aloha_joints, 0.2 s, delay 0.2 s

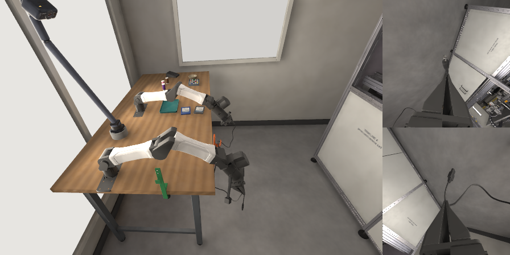R joints -2 77 41 30 87 -77, 699 -360 685, 52 3 -85, -83 27 -50, 2. L joints 15 81 30 24 88 -79, 744 156 731, 67 -22 -71, 73 1 69, 3. Camera 502 -852 1459, -5 80 -59, 100 1 -7
[0.261, 1.419, 0.526, 0.414, 1.536, -1.371, 0.03, -0.040, 1.344, 0.721, 0.530, 1.520, -1.336, 0.03]

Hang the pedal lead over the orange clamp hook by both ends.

[0.260, 1.529, 0.338, 0.525, 1.530, -1.371, 0.03, -0.036, 1.460, 0.555, 0.621, 1.519, -1.332, 0.02]
